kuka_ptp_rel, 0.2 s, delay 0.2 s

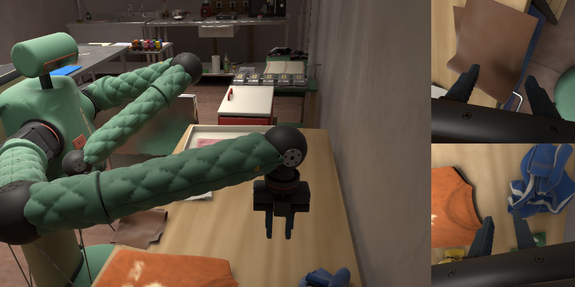R joints 114 57 -105 76 101 -98 -72, 858 -568 222, -1 0 -100, 100 0 -1, 29. L joints 111 -14 -100 123 -104 88 44, 380 -302 44, 51 -4 -86, -86 6 -51, 69. Torso joints 507. Base. Camera 800 -1164 746, -10 88 -46, 99 9 -4

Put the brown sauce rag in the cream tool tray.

R: PTP_REL {A1 -0.02, A2 -0.13, A3 -0.01, A4 -0.12, A5 0.01, A6 -0.04, A7 0.00}
L: PTP_REL {A1 0.64, A2 -2.57, A3 -2.25, A4 0.28, A5 -3.59, A6 3.04, A7 3.28}
L: GRIP(51.2)
